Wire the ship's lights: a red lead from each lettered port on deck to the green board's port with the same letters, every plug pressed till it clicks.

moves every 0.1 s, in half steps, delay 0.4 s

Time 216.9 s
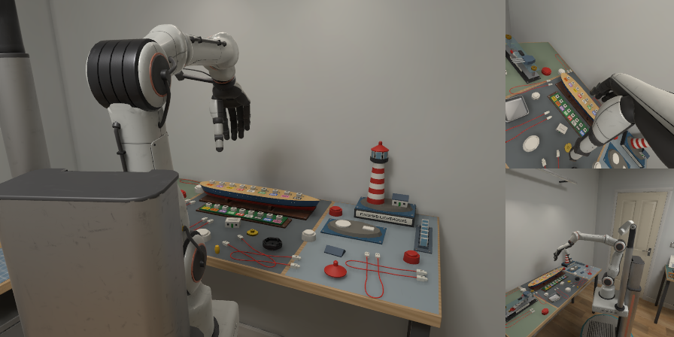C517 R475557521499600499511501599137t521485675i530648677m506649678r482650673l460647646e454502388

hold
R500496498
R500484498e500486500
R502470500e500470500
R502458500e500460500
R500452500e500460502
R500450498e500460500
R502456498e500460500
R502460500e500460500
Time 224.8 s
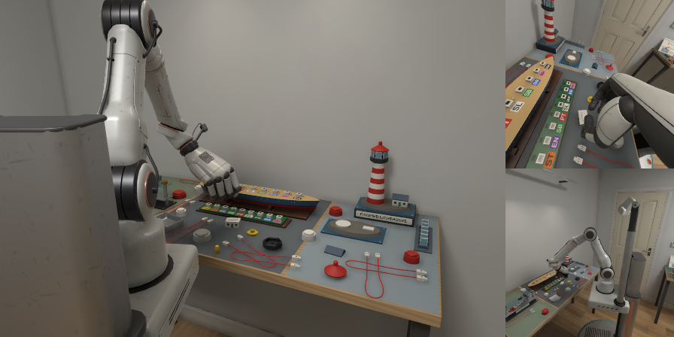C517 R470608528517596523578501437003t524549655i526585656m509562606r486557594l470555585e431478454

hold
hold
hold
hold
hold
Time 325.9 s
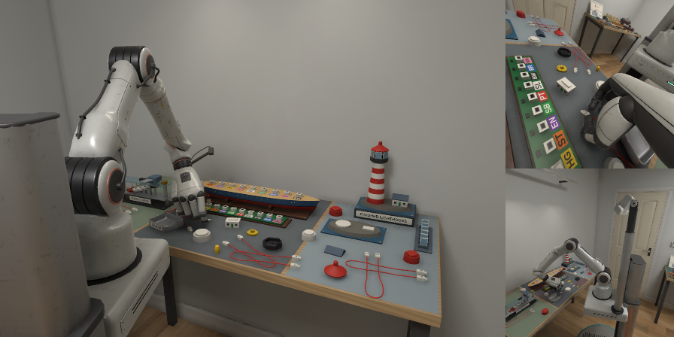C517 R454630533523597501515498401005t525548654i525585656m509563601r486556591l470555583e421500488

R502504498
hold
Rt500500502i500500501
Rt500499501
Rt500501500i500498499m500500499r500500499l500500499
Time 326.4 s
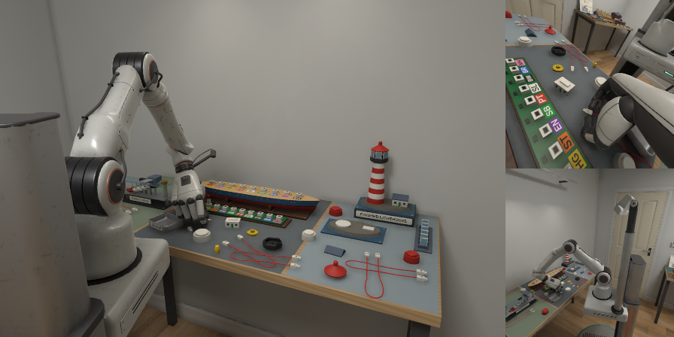C517 R455634533526596500508498400005t525548654i525585656m509562605r486557594l470556585e422503490

Rt500504499i500495498m500499495r500500496l500500496
R502502498t500505499l501500496
Rt499498501i499502501m500500502r500500502l500500502
Rt499496502i499504502m500500503r500500503l500500503
Rt499496503i499504502m500500503r500500503
Rt499496503m500501502
R500502498
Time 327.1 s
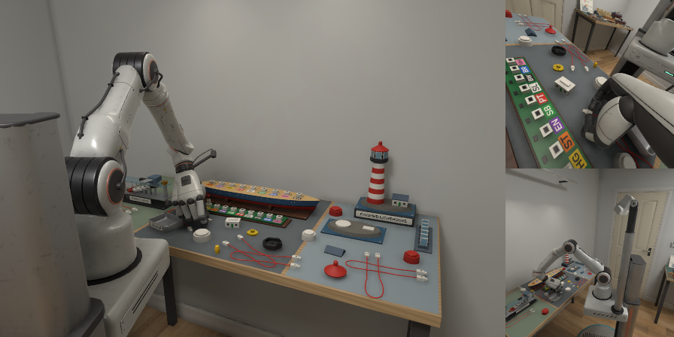C517 R455634533526597500508498400000t525551653i526582655m509561601r486557590l470556581e422503490

Rt500502502i500497501
Rt500504501i501496501
Ri501495500
Rt499499500i500498500
Rt500500499i500498499m500500499r500500499
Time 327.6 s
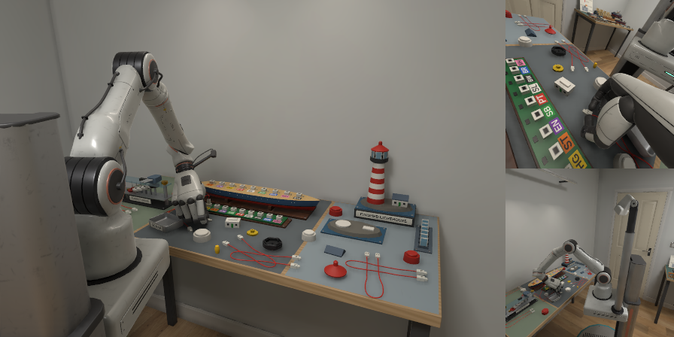C517 R455633533526597500508498400003t525550654i525585656m509562605r486557594l470556584e422503490

Rt500503499i500496498m500500496r500501496l501500497
Rt501505498i501495497m500499495r500500496l501501496
Rm500500495r500500496
Rt500505499m500500495r500500496l501501496
Ri500496499m500500496r500500496
Rm500500496r500501496l500501497
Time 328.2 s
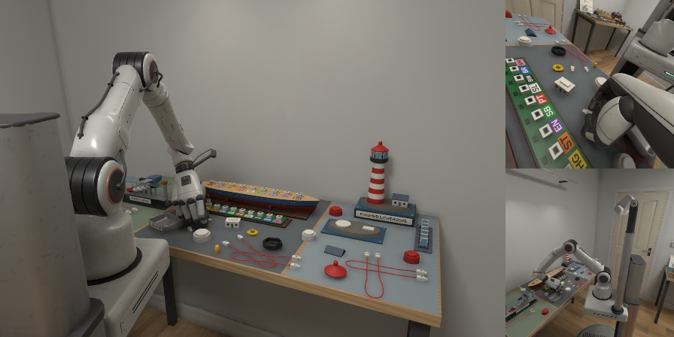C517 R455634533526597500508498400000t525552654i526581656m509562604r486557592l470556584e422503490

Rm500500496r499501496l500501497
Ri501495498m500500496r499501496l500501497
R500500496m500500496r500501496l500501497
R500492496
R502480498m500501497r500502498l500501498
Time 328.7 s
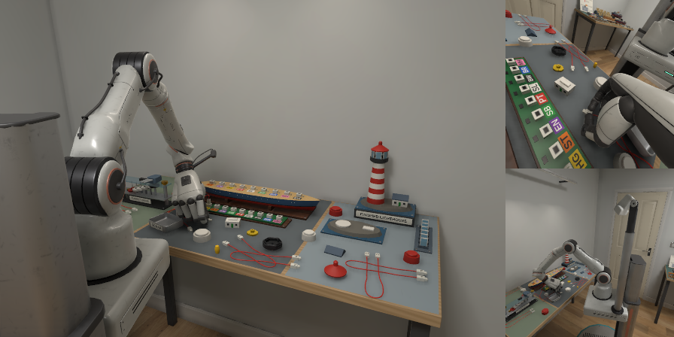C517 R455634533526597500508498400000t525552654i526581656m509562596r486557586l470557577e422503490

R502464498i501496498m500502498
R500460498t500502499i500498499m500501500r499502499
R500474498m500500502r499500501l501499502
Ri500497499m500499503r500500502
Rt501503499r500500502
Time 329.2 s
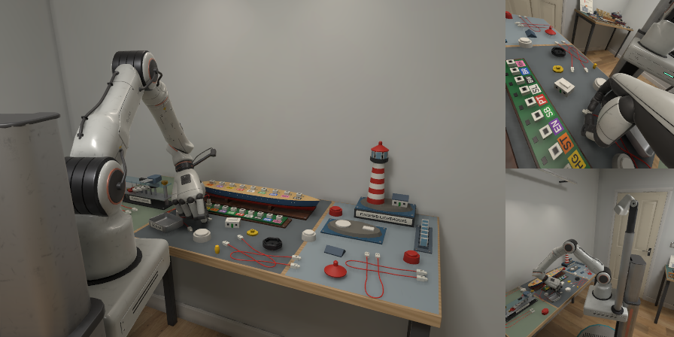C517 R455632533526597500508498400000t524552654i526581656m509562590r486559581l469559573e422502489

Ri501498499m500500502r500500502l501499501
Rt500502499i500498499m500500502l501499501
R500492502502500498500l500499501
R502480506504498498500r500500501l500500501
R507468517506494498500
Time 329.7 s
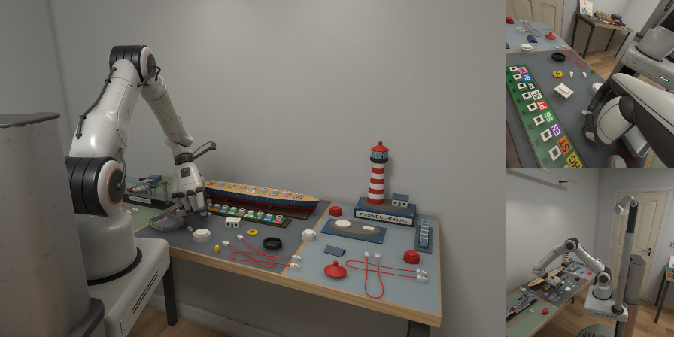C517 R455626533526597500508498400000t524552654i526580656m509563592r486560582l469558575e422499487

R515464535508490493500
R520470555507486489500
R526480572505480486500t501503499i501497499
R528496574503478484500r500500499l501500499
R525514564501482486500t501504498i501496498m500501498r500501497l501501498
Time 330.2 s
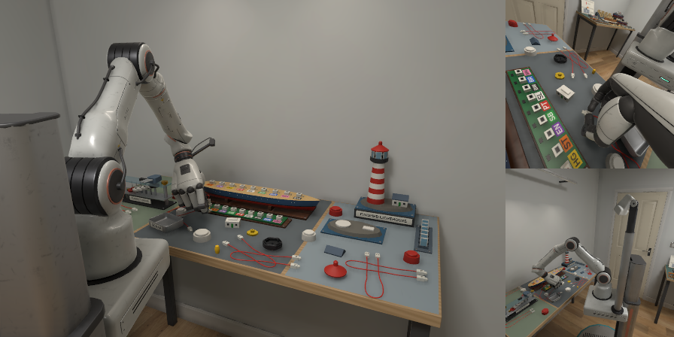C517 R456623535528596503510500401000t524552654i526580656m509562594r486559584l469558576e421497485

R518524549501488488500t500505498i500495498m500501497l500501497
R510528529m500501497r499501497l500501498
R505524512500496496500i501494497m500500498
R504510502i501495497m500500498l500501499
Rt501504498i501496498r500501499
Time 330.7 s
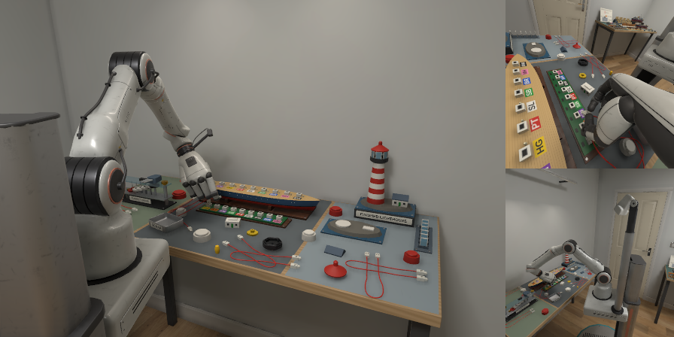C517 R463620554537592511526501404000t525552654i526580657m509563593r486560583l470558575e420504491

R500498498t501502499i501498499m499500500l501500500
Ri500498499m500500503r500499502l501499502
Rm500499504r500499503l501498503
Rt500503499m500499504r500499503
R502502498500500502500
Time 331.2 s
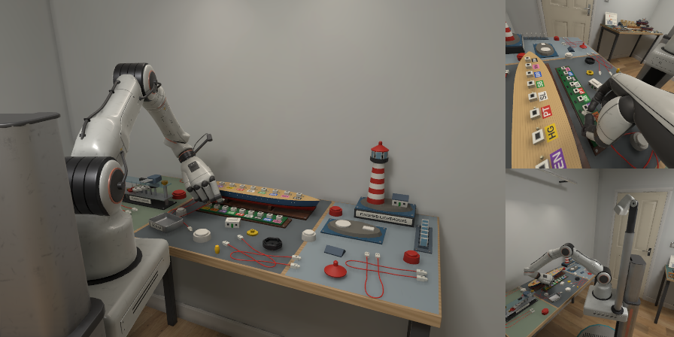C517 R465624558540591512530499405000t524552654i526580657m509564589r485561580l469560573e419510495

R504508498
R504512498
R502512500
R502512500
R500514498
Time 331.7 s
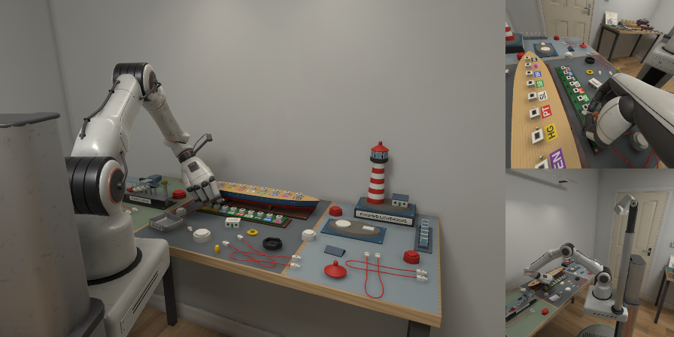C517 R464625558539591512530500405000t524553654i526580657m509562594r486560583l469558575e419510495

R500516496i501496498l501500501
R500518496t500504499i501495498m500500499r500500499l501500500
R500516496505500488500m500501498r500501498l500501499
R500510496510500473500t500505498i501495498m500501497r500501497l500501498
R498508498511500467500t501507498i501495499m500501497r500501497l500501498
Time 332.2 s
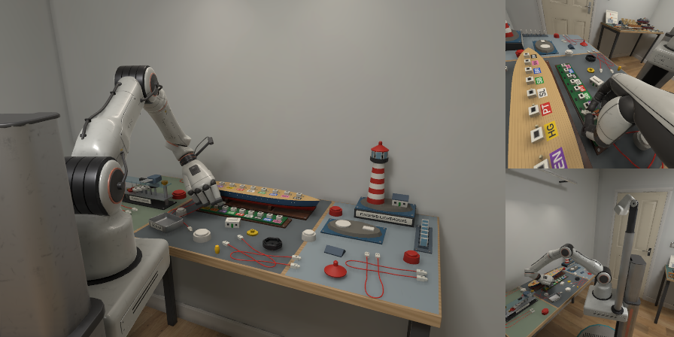C517 R465628558539591512530500405000t525553654i526581657m509562594r486560584l469558576e420512496

R498508498509500467500l500501498
R500506498506500477500i500494498m500500498
Rt500506498r499501499
hold
hold
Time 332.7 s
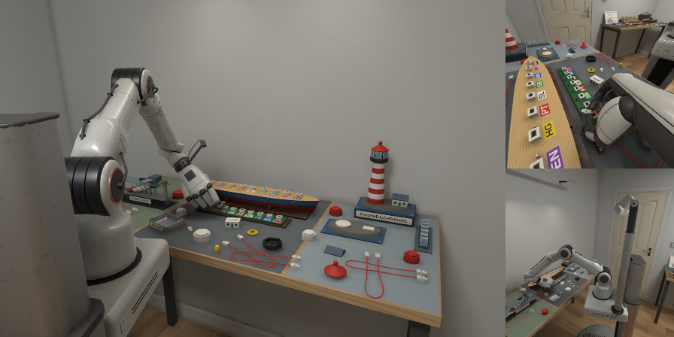C517 R465629558553583517530500404000t525552654i526580656m509563591r486560581l469559574e416514497

R502500498
R502494498
R502484496
R502474496500498500500t500505498i501494498m500501500r500500499
R499464492500496502500t500503499i501496499
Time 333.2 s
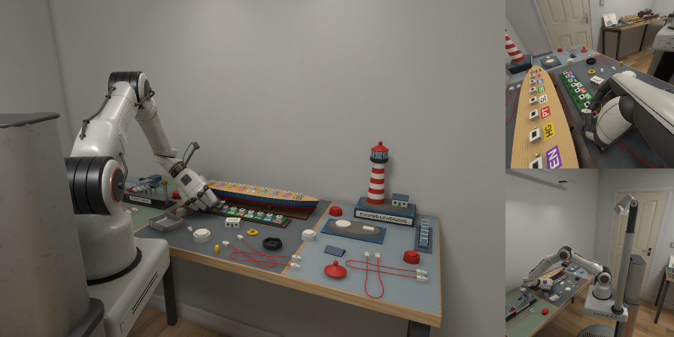C517 R466629558561577519530500405000t525553654i526580656m509563589r485561580l468560573e414515498

R497458486498490504500i501497499m500500503r500499502l501499502
R494460476495476508500m500499504r500499503
R492466469487464513500i500496498m500499504r500499503l501499503
R489478461483454517500t500504498i500495498l501499501
R489490459482448521500t501505498m500500499r500500499l501500500
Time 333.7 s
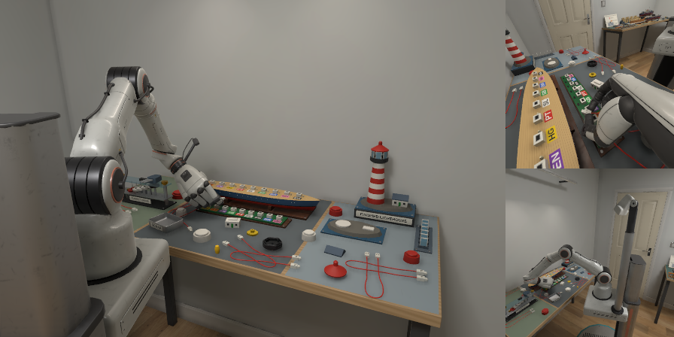C517 R466624558560577520531500405000t524552655i526581657m509564589r485561579l468560572e414511496

R489504457480446524500t501506497i501494497m500500498r500501498l501501498
R489514457478446524500m500501497r500501497l500501498
R489530461479452520500t501507497i502493497l500501498
R491540467483462515500i501493497m500501498r500501498
R492542479487478511500
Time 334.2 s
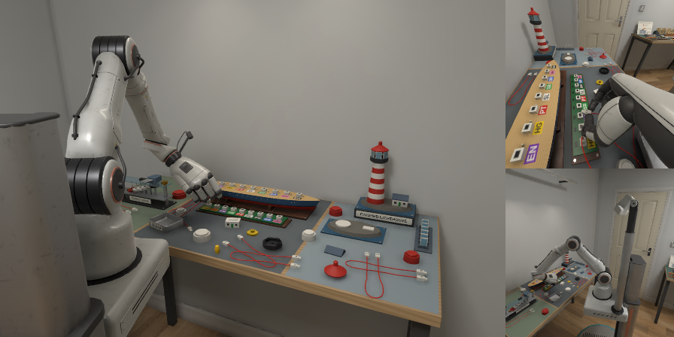C517 R462618550539587529564497423000t524552655i526581657m509563593r486560583l469558575e414492480

R495538488490492505500
R500530496
R504522502500500500500t501505498i501495498
R504514504t500503499i500497499m500499501r500499501l501499501
R502510504m500499503r500499502l501499502
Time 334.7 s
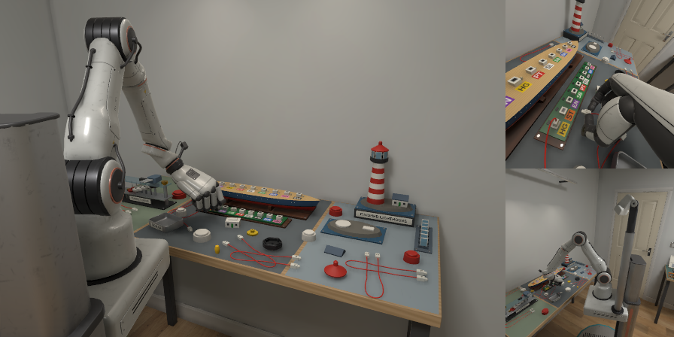C517 R457627541512596524589501454000t524552655i526580657m509564589r486561580l469559572e416485472

Ri501496498m500499504r500499503l501499503
Rr500499503
hold
Rm500500502l501499501
R502498498
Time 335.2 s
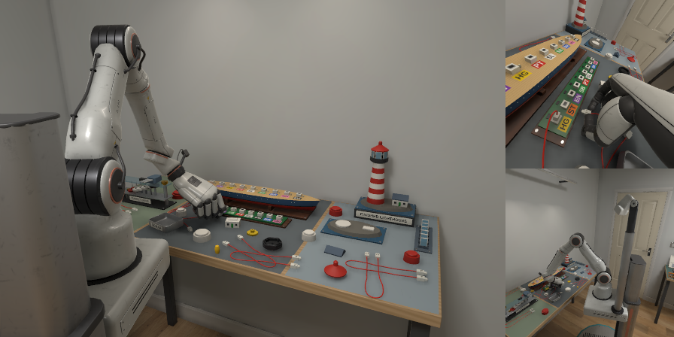C517 R458633541511597522589500455000t524552655i526581658m509563590r486560581l469559573e417488476

R502498502
R504498506
R506498506
R506498506
R507494508
R507494510t502504498m500500499l500501500
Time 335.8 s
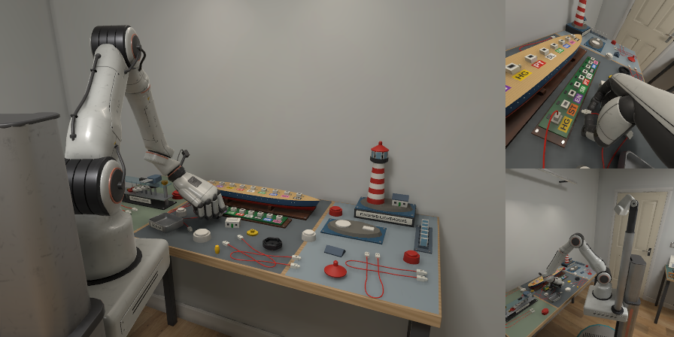C517 R458633542511597522589500455000t524552655i526581657m509563595r486559584l470557576e417489476

Rt502505498i500495497m500500498r499501498l500501499
R500498502i501495497m500501497r499501497l500501498
Rt502506498i501494497m500501497r500501497l500501497
Rm500501497r500501497
hold
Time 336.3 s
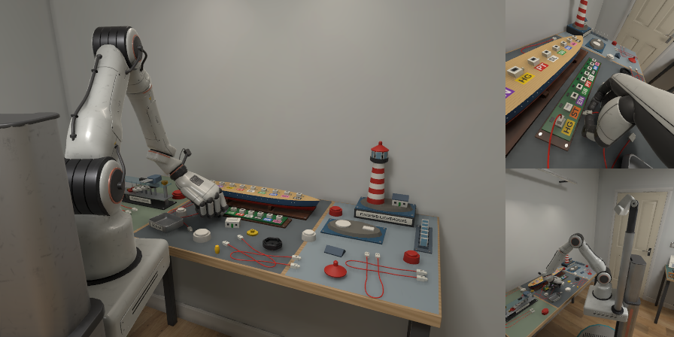C517 R459632543511597522589500455000t523552654i526581657m509563595r486559584l470557576e417489477

R502498500
R504500502m500500499
R504500502
R504502502
hold
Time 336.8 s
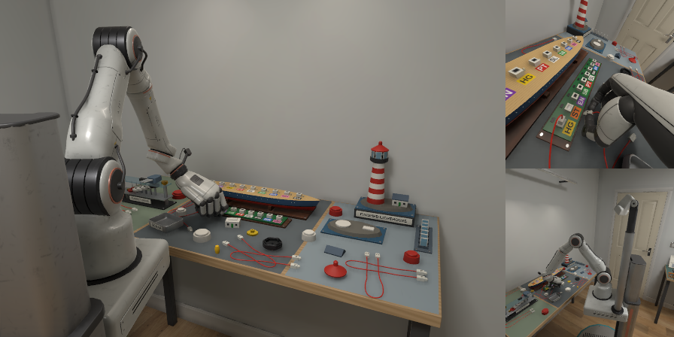C517 R459632543511597522589500455000t523552654i526580657m509564590r486561580l469559573e417489477

hold
Rt503509496i502492496m500500501
R502500500t504517492i503485491m500499503r500500502l501500502
Rt506525487i505477486m500499502r500500501l501500501
Rt506526486i505477486
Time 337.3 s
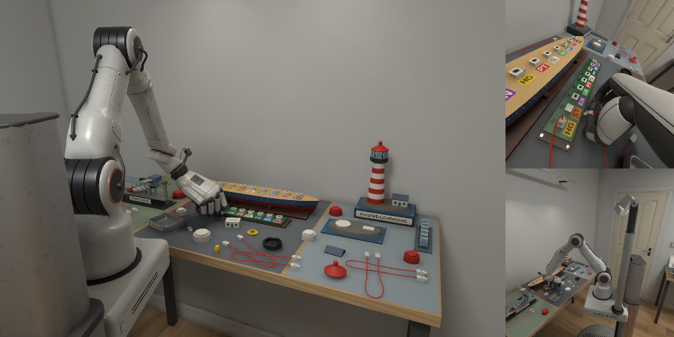C517 R460632544511597522589500455000t523552654i526580656m509564589r486561580l469559573e418489477

R502500500m500501499r500500498l500500499
Rm500501498r500501498
R502498496
R500494494
R497482492t505524487i505478487m500500499l501501499
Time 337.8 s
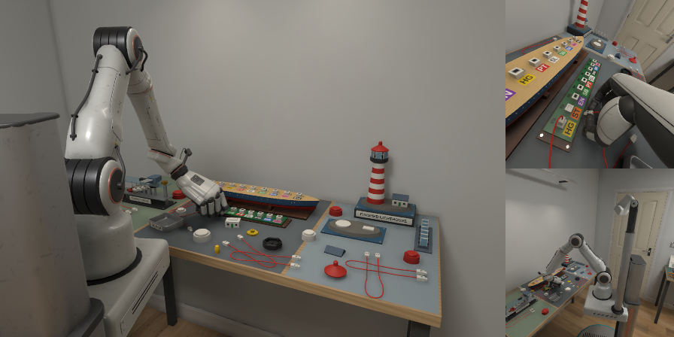C517 R460632544511597522589500455000t523552654i526579656m509563591r486561581l469559574e418489477

R495470492t504520490i504482490m500500498r499501498l500501498
R490456495504498500500t503516492i503485492m500501497r499501497l500501498
R484440497508496499500t503512495i502489495m500501498
R478422500512498501500m500500501r500501500l501500500
R474408506516502501500t503514494i502488494r500500501
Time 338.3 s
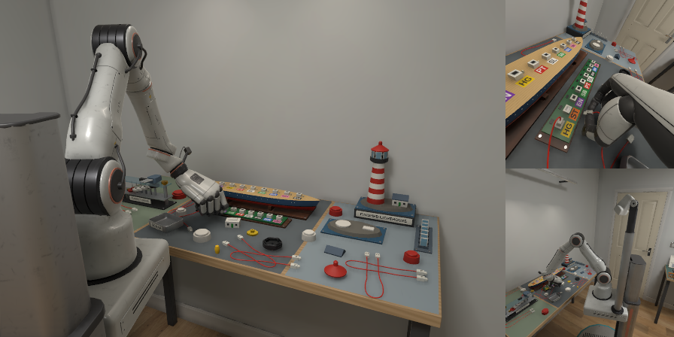C517 R459630543511597522589500455000t523553654i526579656m509564589r486561579l469560572e417488476

R471396520520510502500t503516492i503485492l501499501
R473392536523516506500t504519490i504483490
R478394556523526510500t504521488i504480488r500500501
R481402572521534512500t504523487i501478486l501500501
R484404581521538518500t505526485i498477485
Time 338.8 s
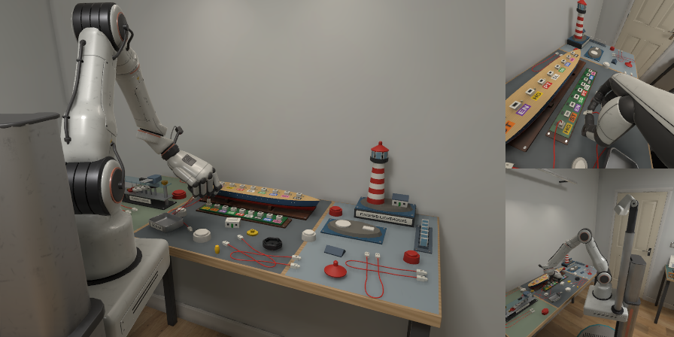C517 R454610544511594533589505455000t524553655i526580657m509565588r486562578l468560571e415478461

R484406583522540522500
R486406579522540526500
R486404579522540528500
R489400571522536530500
R493394559525532532500
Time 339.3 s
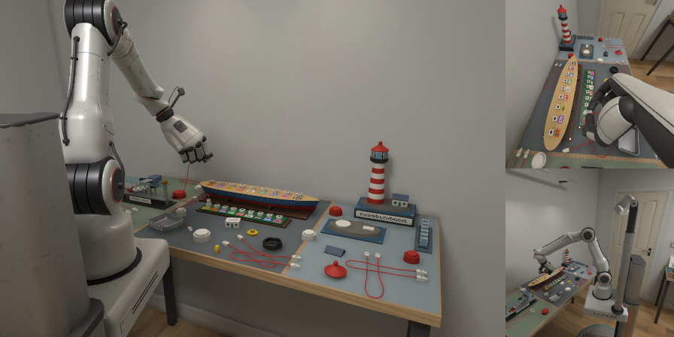C517 R448582563513586549571526434000t523553654i527579656m509565588r486562579l469560572e414476456

R496388522522526528500
R501378488520522527500
R505378460520516521500
R512386443517512513500
R520416420510510505500
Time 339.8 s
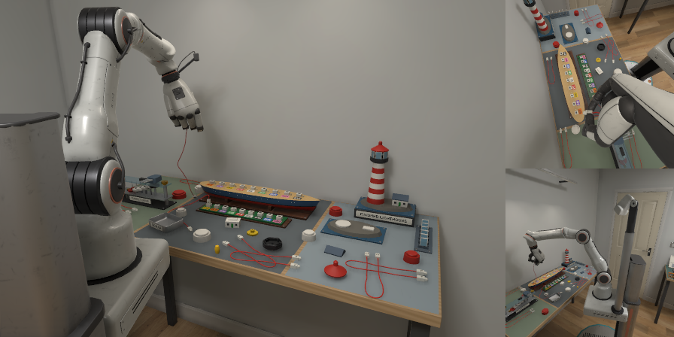C517 R445554583511579561534555423000t523553654i526579656m509565588r486562580l469560572e416480464

R532444399504510502500
R541474386500510500500
R547492384496512500500
R546502390494514500500
R540504401494514500500
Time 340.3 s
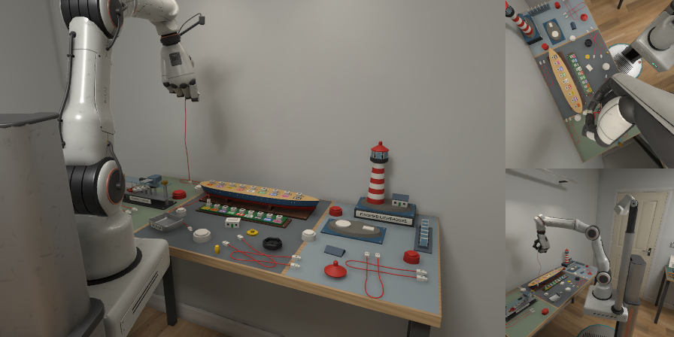C517 R447525568510571570516568429000t523553654i526579656m509565588r486562580l469560572e418472447

R534504417494514500500
R529504432496512500500
R522504448496510500500
R515502463496508500500
R511502481
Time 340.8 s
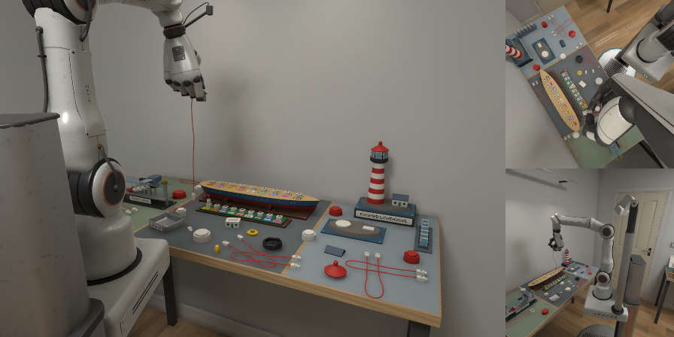C517 R458523539517571568508568427000t523553654i526579656m509565588r486562580l469560572e415468422

R506502494t506524487i504478487
Rt506522488i504480488r500500499
Rt505518491i503484491m500500499r499501498l500501499
Rt504513493i502488494m500500498l500501498
Rt503512494i501489495m500500499r500500499l500500499
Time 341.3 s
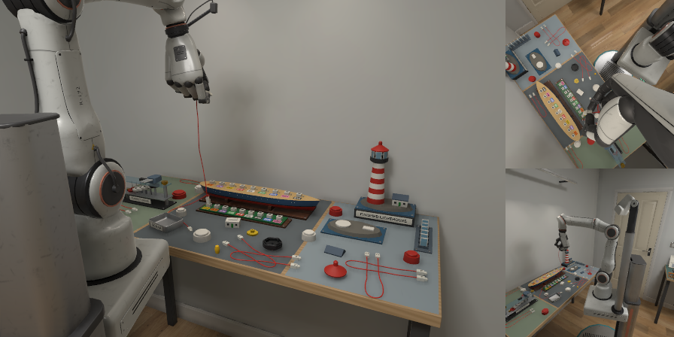C517 R463524528521572566503567426000t523553654i526579656m509565588r486562580l469560572e413468413

Rm500500501l501499501
hold
hold
hold
hold
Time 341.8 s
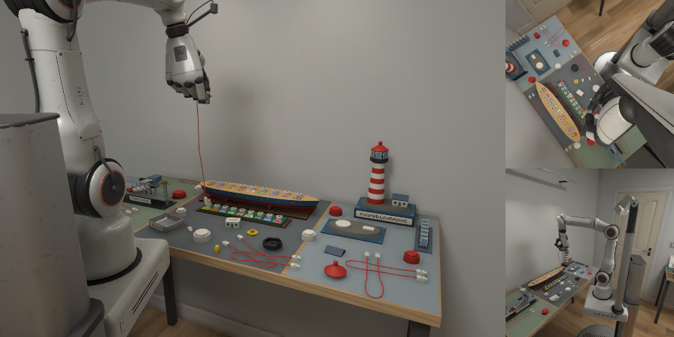C517 R463524528521572566503567425000t524553654i526580657m509565587r486562578l468560571e413468413

hold
hold
hold
hold
hold
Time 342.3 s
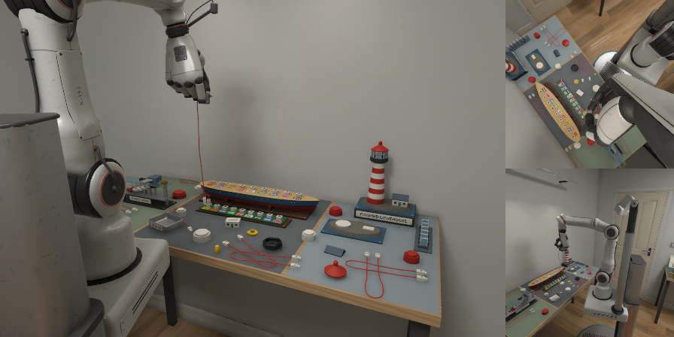C517 R463524528521572566503567425000t524553654i526580657m509565588r486562578l468559572e413468413

hold
R503504492500512500500
R503508484500526500500
R500510478500542500500
R498514474500556500500t503515493i503487493m500499501r500500501
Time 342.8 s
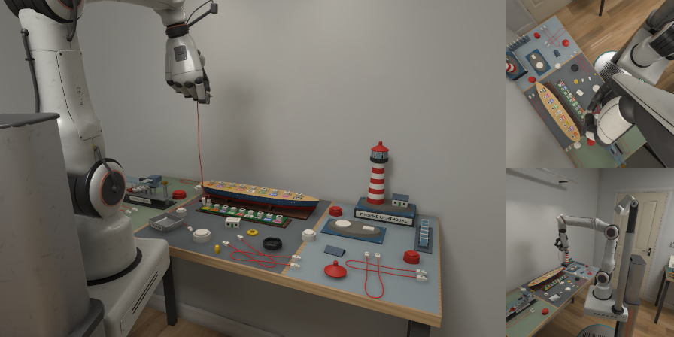C517 R463524528521572566503567425000t524553654i526580657m509565588r486562578l468559572e413468413

R496518474500562500500t503518491i503484491
R496516478500558502500t504520489i504482489
R499510486500534502500t504522488i504480488
Rt505525486i505478486
hold
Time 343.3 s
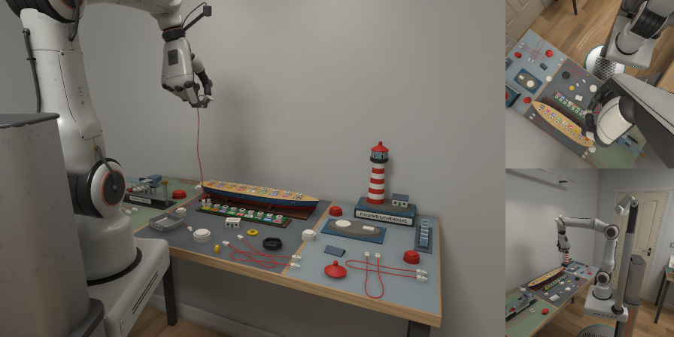C517 R464527522544572553476567430000t524553654i526580657m509564589r486562579l468559572e413468414

Rt504520489i504482489m500501498r499501498l500501499
Rt503516492i503486492m500501497r499501497l500501498
Rt503512494i502489494m500501498
Rm500500501r500499500l501500500
R502498500500502500500l501499501
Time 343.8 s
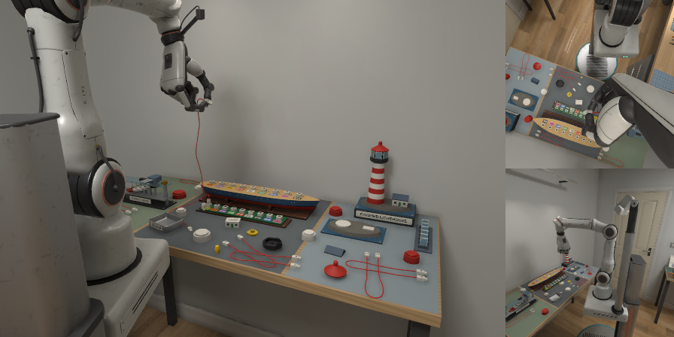C517 R464529519554572543461567436000t524553654i526579656m509564589r486562579l468559572e414468416

hold
hold
R500500498
hold
hold
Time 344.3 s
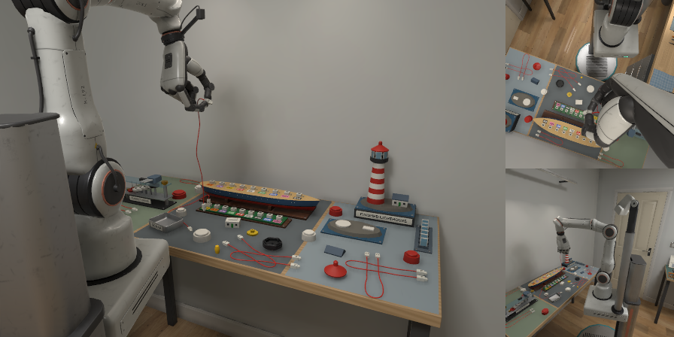C517 R464529520554573543461567436000t524553654i526580657m509564588r485561578l468560571e414468416

hold
hold
hold
hold
hold
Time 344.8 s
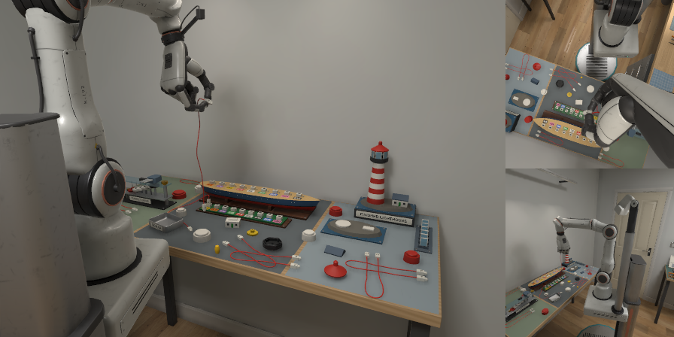C517 R464529519554573543461566436000t524553654i526580657m509564588r485561578l468560571e414468417

R504500498500492500500
R508502497500484500500
R510504499500476500500
R508506503500470500500
R506506506500474500500
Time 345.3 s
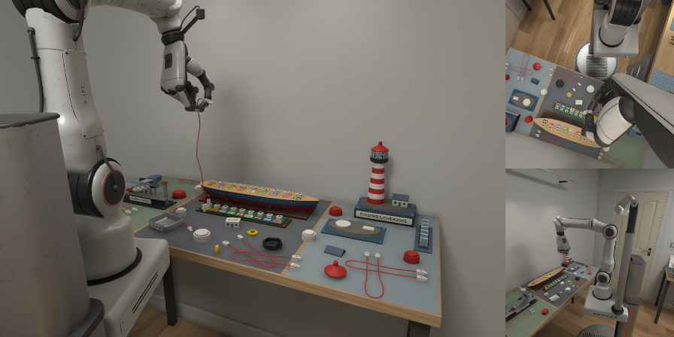C517 R464529520554573543461566436000t524553654i526580657m509564588r485561578l468560571e414468417

R504510504500482500500
R504526498500490500500t501512494m500500501r500500501l501500501
R506542494
R500546500
R493546509t503515493i503486493
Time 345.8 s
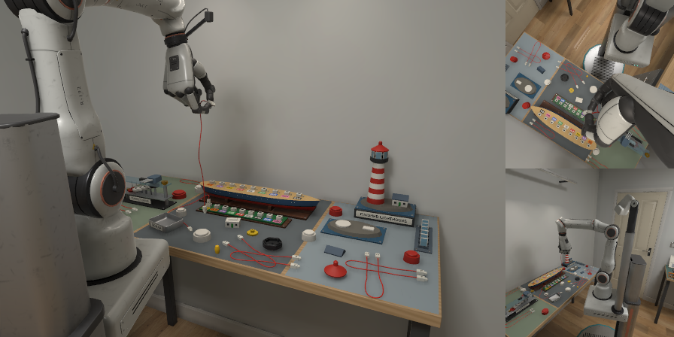C517 R466531521543573554477566429000t524553654i526580657m509564588r485561578l468560571e413468413

R480544522t503517491i503484491
R472546530t504520490i504482489
R475552538t504522488i504479487
R481562544t504525486i505477486
R491560541496500504500i505476485
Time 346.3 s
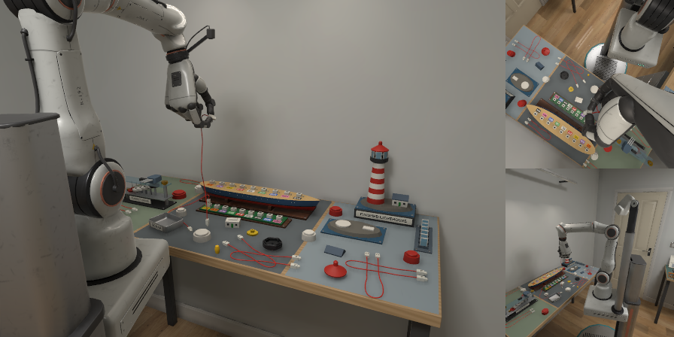C517 R465542522541572555479567428000t523553654i526580657m509565589r486561579l468559572e413468413

R501554534495502512500
R507556534500510526500t505526486
R507562536505518538500
R507556534511522541500
R508548527516526545500
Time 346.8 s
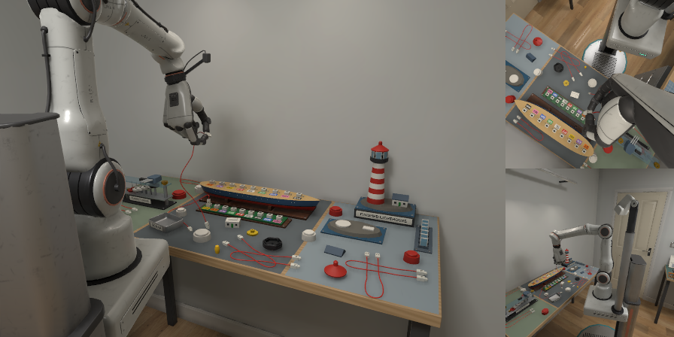C517 R460558533541575553477564427000t523553654i526579656m509565589r486561579l468559572e416468425

R508542521518526545500
R508540521519528543500
R506538520519530543500
R505536516519530541500
R505536516521532538500
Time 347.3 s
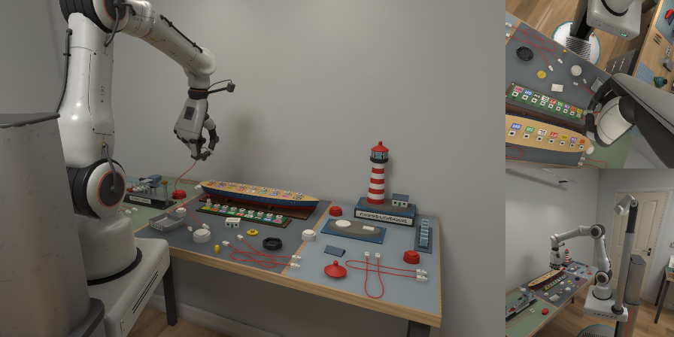C517 R461574542523582552441554440000t523553654i526580656m509565589r486561579l468559572e422471439

R503536516521534538500
R503538514519536537500
R505538516517536535500
R503540518517538535500
R504542520517540535500
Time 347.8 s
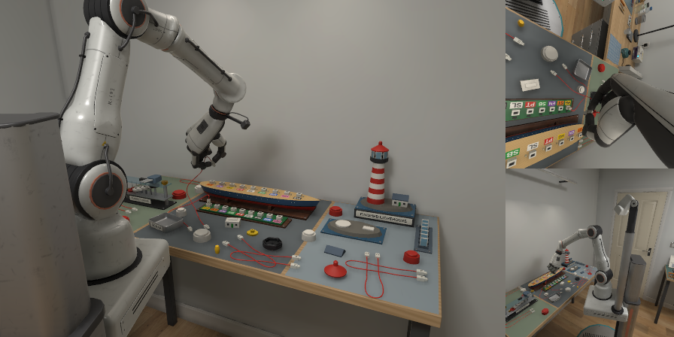C517 R461585548510579561410533471000t523553654i526580656m509565589r486561579l468559572e431473445

R504548520514542531500
R502556522510544529500
R502566524506542528500
R504572522504536524500
R503570514501524516500
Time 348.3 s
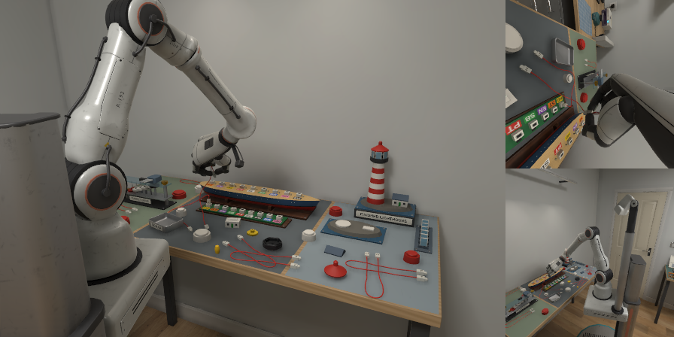C517 R462596554509573568401503510000t523553654i526580656m509565589r486561579l468559572e439477449

R500560504499512508500
R500544500496504504500
R500530500
R500514498500500502500t505524486i504478486
R500502498t505520489i504481489m500500498r500501499l500501499
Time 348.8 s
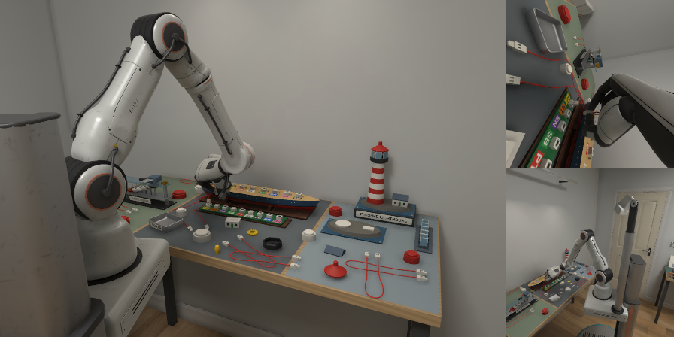C517 R463615559514574565410482540000t523553654i526580656m509565589r486561579l468559572e447485460

Rt504516492i502485492m500501497r500502497l500501498
Rt503512494i502489494m500500498r500501498l500501499
Rm500500501l501500500
Rr499499501l501499501
hold
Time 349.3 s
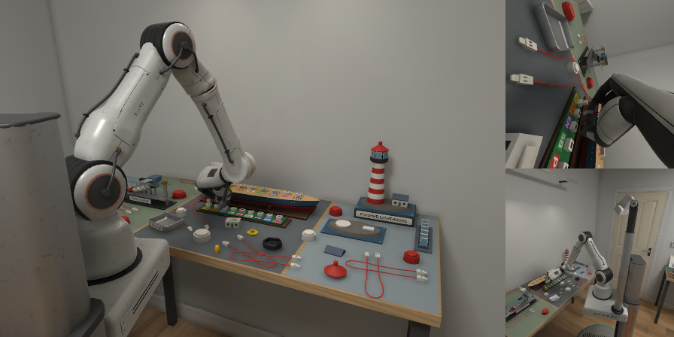C517 R463621559513576564411481541000t523553654i526580656m509565588r486562579l468560571e451489464

R498498498
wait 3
R500504498500504500500
R500508496500508502500
R500510496500508504500
R500508498t503513494i503487493m500499501r500500501l501500501
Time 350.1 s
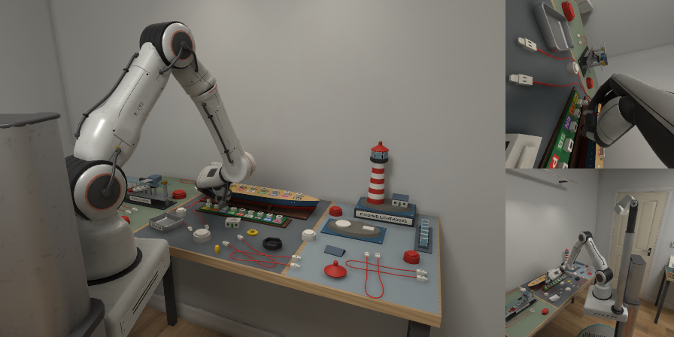C517 R463621559513576564411481541000t523553654i526580656m509565588r485561578l468560571e451489464

R498506500500502502500
R498504500t502512495i502488494
R498504496
R500504494
R500502498
